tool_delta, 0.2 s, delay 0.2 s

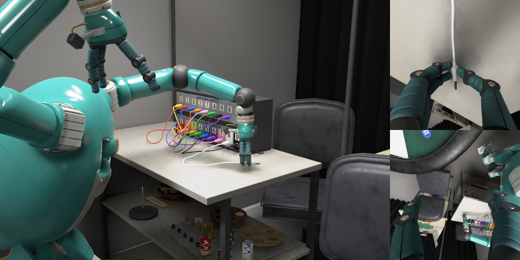R -141 98 815, 25 94 25, -83 7 56, 126, tips 0 -75 146, 12 74 147, -12 74 147. L 187 461 1447, 4 100 0, 20 -1 98, 7, tips 0 12 144, 12 -13 146, -12 -12 146. Base. Camera 490, 0 23 97, 100 0 0

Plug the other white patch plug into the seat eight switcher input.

R500500500i500500500m500500500 L528521440499500470493t500479490i500516493m500517493 B500500500
